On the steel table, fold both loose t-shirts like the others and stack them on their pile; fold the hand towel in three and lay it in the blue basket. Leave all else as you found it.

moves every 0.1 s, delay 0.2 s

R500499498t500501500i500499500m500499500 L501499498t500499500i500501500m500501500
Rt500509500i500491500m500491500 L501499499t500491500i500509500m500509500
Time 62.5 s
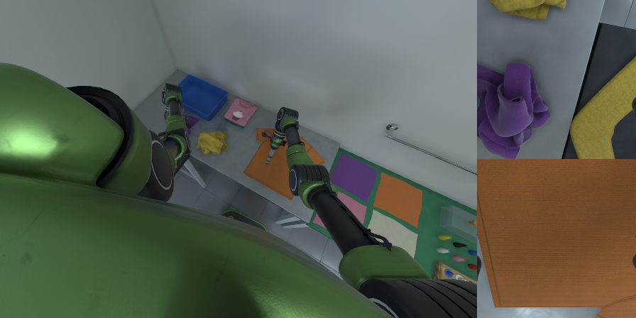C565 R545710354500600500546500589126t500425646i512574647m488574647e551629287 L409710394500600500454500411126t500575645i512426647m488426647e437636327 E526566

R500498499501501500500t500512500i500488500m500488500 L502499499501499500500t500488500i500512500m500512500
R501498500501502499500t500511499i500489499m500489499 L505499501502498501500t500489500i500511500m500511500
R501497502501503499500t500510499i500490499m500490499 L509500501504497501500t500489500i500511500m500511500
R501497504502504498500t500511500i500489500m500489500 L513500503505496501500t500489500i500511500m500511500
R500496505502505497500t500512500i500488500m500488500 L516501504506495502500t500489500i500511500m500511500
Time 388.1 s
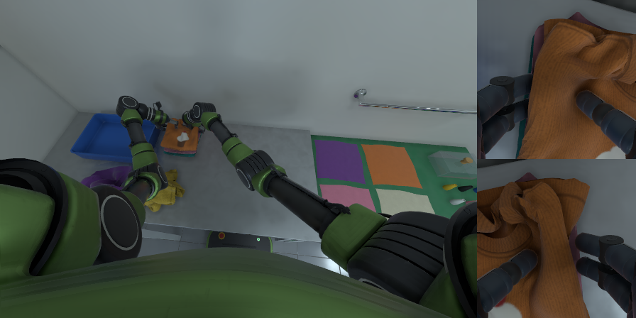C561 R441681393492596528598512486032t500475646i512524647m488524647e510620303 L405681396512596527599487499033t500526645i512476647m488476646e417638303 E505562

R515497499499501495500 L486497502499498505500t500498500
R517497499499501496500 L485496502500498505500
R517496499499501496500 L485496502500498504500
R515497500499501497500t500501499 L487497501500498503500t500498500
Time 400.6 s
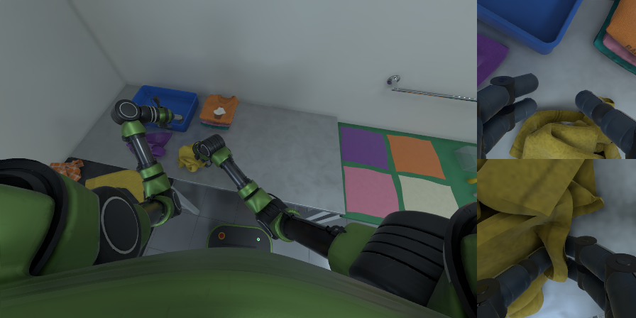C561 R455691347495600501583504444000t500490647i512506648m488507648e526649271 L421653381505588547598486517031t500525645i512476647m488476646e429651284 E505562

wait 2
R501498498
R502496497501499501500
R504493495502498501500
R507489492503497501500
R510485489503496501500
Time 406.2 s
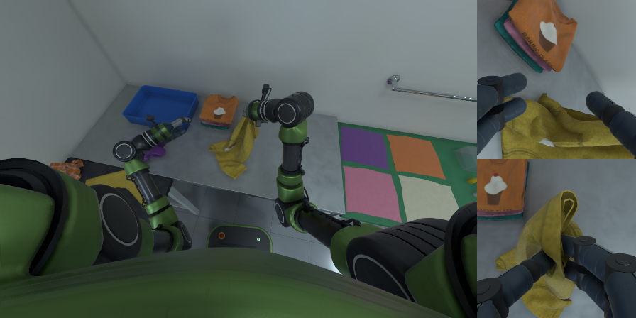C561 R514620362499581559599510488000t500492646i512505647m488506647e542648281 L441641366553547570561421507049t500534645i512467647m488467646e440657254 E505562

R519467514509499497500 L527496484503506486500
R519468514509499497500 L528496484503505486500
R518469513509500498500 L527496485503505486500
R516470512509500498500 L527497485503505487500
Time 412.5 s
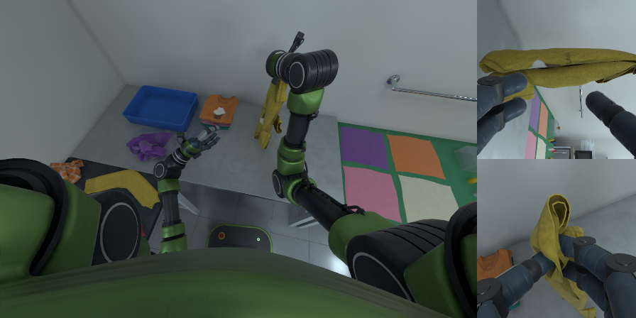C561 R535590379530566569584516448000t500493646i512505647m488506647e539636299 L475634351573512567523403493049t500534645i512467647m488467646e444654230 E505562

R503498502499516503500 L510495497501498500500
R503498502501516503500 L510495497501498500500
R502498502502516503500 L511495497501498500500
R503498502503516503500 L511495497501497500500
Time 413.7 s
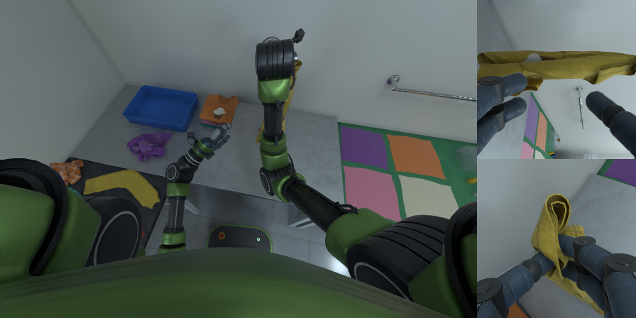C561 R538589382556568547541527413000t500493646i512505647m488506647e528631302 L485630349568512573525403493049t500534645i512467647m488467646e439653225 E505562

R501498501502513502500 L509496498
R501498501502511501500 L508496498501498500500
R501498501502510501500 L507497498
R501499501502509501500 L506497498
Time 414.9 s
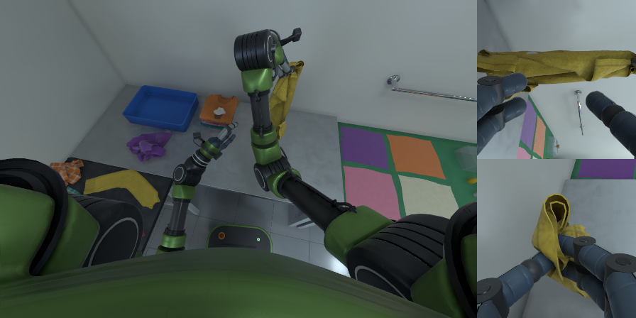C561 R539589383564569534514532406000t500493646i512505647m488506647e524628304 L491628349565512575525403494049t500534645i512467647m488467646e436652224 E505562

hold
L501499499501500501500t500496500i500504500m500504500
L502499499502500501500t500495500i500505500m500505500
R500499498500499500500 L503498500503500501500t500495500i500505500
L504498501504500501500t500499500i500501500m500500501
R501499499500498500500 L505498503506500501500t500494499i500505499m500504500
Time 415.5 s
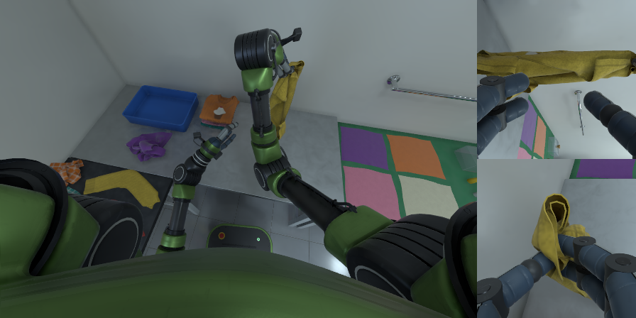C561 R539589383564570533514532406000t500493646i512505647m488506647e524627304 L491628349565511575526404492042t500530645i512471647m488471646e435652224 E505562

R501499499500497500500 L506499504508500502500t500498500i500502500m500503500
R501499499500496500500 L507498505509500502500t500494499i500505499m500505499
R501499498500495500500 L509498505511500503500t500501500i500500501m500501500
R501499498500495499500 L511497506513501503500i500499500
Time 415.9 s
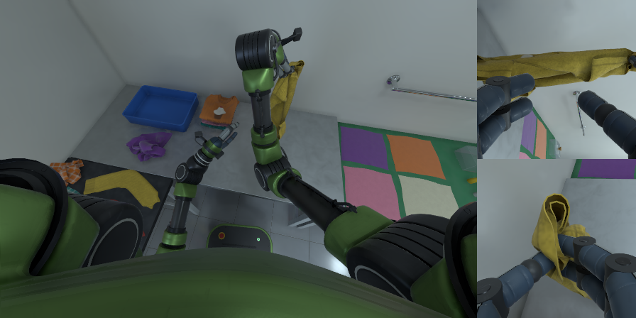C561 R539589383563570535516532407000t500493646i512505647m488506647e524628304 L492627350565508576527405487036t500526645i512474646m488473647e435653226 E505562

R501499498500494499500 L512497507515501504500t500502501
R501499498499494499500 L513497509516501504500
R501499498499493500500 L513496510517501505500
R501500498499493500500 L514496510518501505500
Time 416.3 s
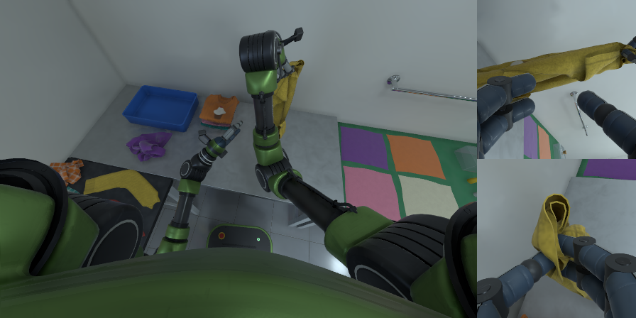C561 R539589383561569538522532408000t500493646i512505647m488506647e525629303 L496626352565499576530409473035t500527645i512474647m488474647e436654231 E505562

R501500499499493499500 L514496510518501505500
R501500499499493499500 L515496511518501505500
R501499498499493499500 L515496511518501505500
R501499498499493500500 L515496511518501505500
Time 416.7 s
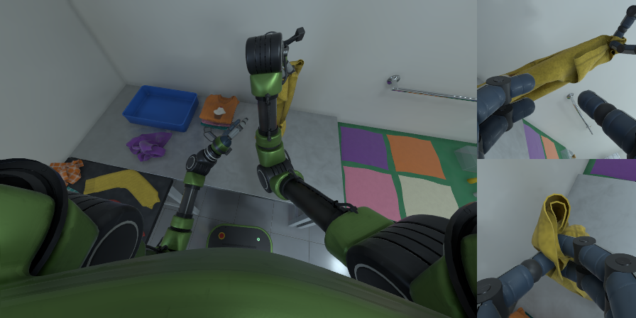C561 R539589383558569542531530410000t500493646i512505647m488506647e527630303 L501625356566485574535419452036t500527646i512474646m488474647e438656241 E505562

R500499498499493500500 L514496511518501505500
R500499498499493500500 L514496511519501505500
R501499498500493499500 L514496511519501505500
R501499498499493499500 L515496511518501505500
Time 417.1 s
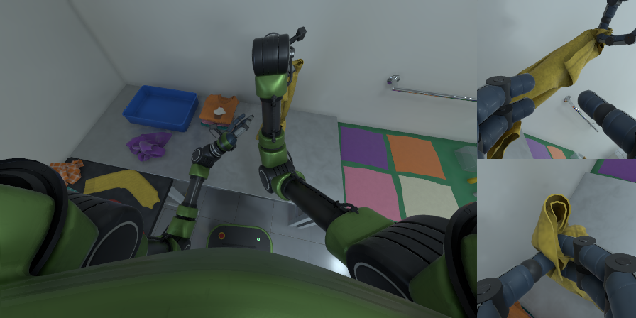C561 R539589383555570546538528412000t500493646i512505647m488506647e528630303 L506623360568473568538434436036t500527646i512474646m488474647e440657251 E505562

R501499498499493500500 L515496511518501505500
R501499498499493500500 L515496511518501505500
R501499499499492500500 L514495511518501505500
R501499499499492499500 L514495511518501505500
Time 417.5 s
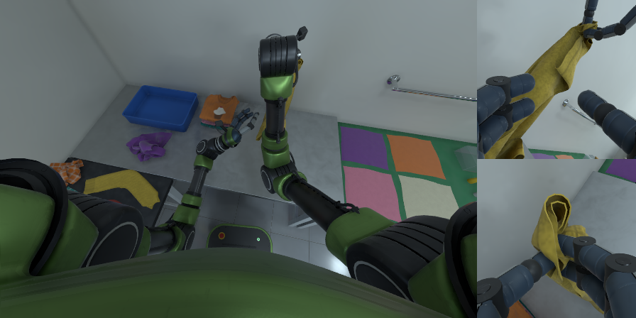C561 R539589383551570550546527415000t500493646i512505647m488506647e530631303 L511622364570462560540452422036t500527646i512474646m488474647e443657262 E505562

R501499498499493499500 L514495511518501505500
R500499498500493499500 L513496510517501505500
R500499498500494500500 L512496510516501505500
R501499498499494500500 L511496509515500505500
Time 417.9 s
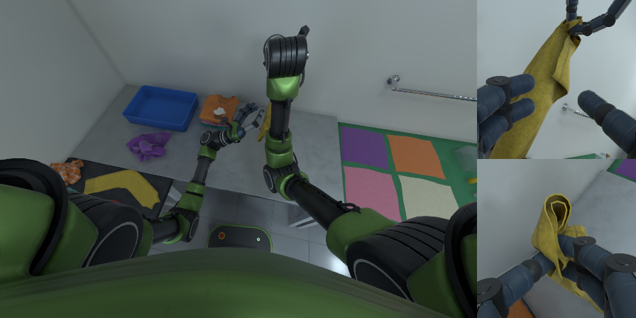C561 R539589383547570554553526419000t500493646i512505647m488506647e532632302 L516621368573453550542472414036t500527646i512474646m488474647e446655273 E505562

R501499498499495500500 L510496508513500504500
R501499499499496500500 L509497506511500503500
R500499499500496500500 L508497505509501503500
L506497504508501502500
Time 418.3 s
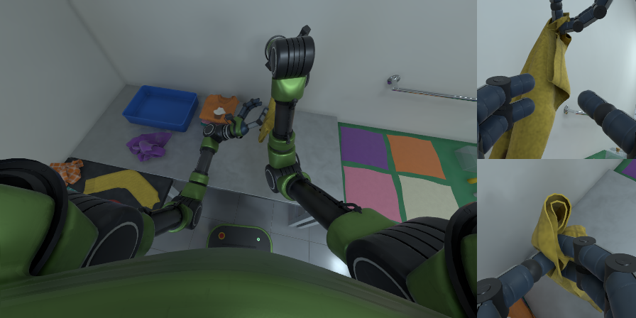C561 R539589383544570556558525423000t500493646i512505647m488506647e534632303 L519619371575449542542487410036t500527646i512474646m488474647e448653279 E505562

R500499498500498500500 L505498503506500502500
R501499498500498500500 L503498502504500501500
L502499500503500501500
hold
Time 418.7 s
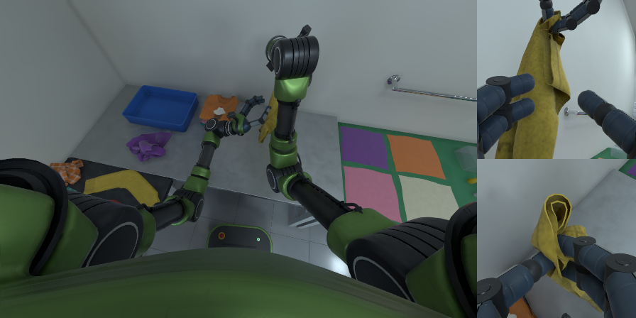C561 R539589383542570557561525425000t500493646i512505647m488506647e535632303 L522619372577447536542498409036t500527646i512474646m488474647e449651285 E505562

R500499499
hold
hold
L502498501t500495500i500505500m500505500
L503497502500501500500
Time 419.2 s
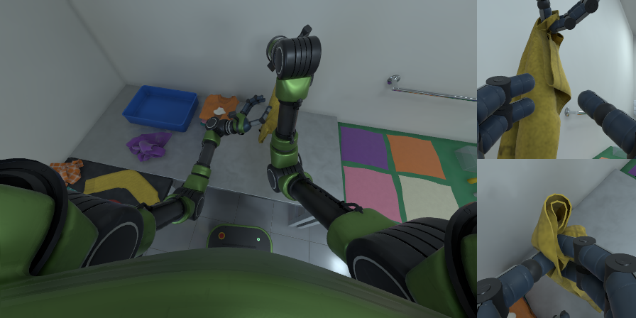C561 R539589383541570558562525425000t500493646i512505647m488506647e535632303 L522619373577447535542500409036t500527646i512474646m488474647e449651285 E505562

L506495505500502500500
L509494507500503500500t500495498i500503499m500504499
L512492509500503500500t500499500i500501500m500501500
L513491509500504500500t500501500
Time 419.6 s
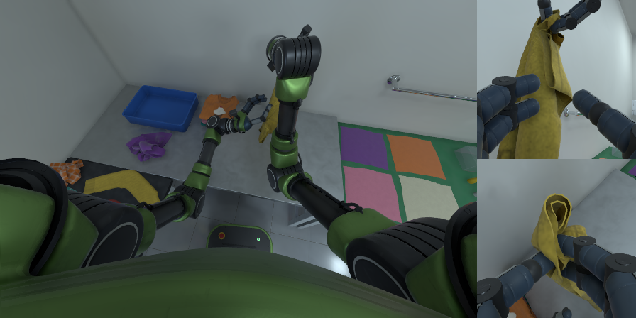C561 R539589383541570558562525425000t500493646i512505647m488506647e535632303 L523618374577447534541500409026t500522646i512478646m488479647e450650287 E505562

L514491508500504500500
L514491506m500499500
L513491504
L512491503500501501500
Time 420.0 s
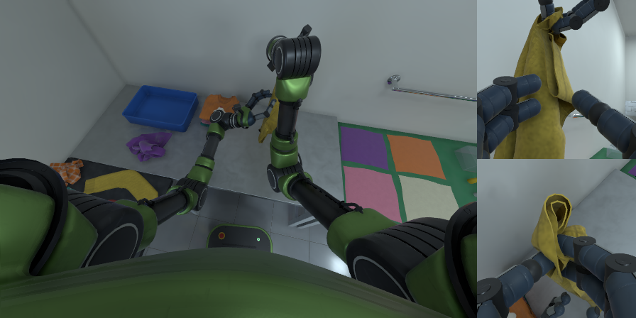C561 R539589383541570558562525425000t500493646i512505647m488506647e535632303 L528615377579447530536500407026t500522645i512479646m488480647e453647294 E505562

L511492501
L510493500
L507495500
L505496499
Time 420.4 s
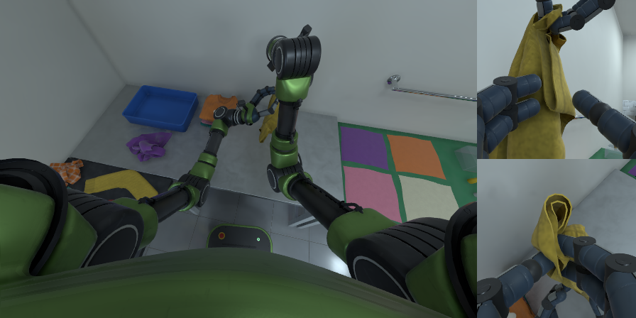C561 R539589383541570558562525425000t500493646i512505647m488506647e535632303 L532612378580447530535500406026t500522645i512479646m488479646e455645296 E505562

hold
hold
hold
hold
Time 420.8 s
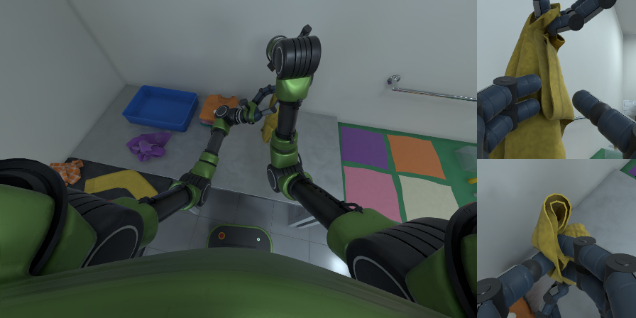C561 R539589383541570558562525425000t500493646i512505647m488506647e535632303 L534612378580447530535500406026t500522645i512479646m488479646e455645296 E505562

hold
hold
hold
hold
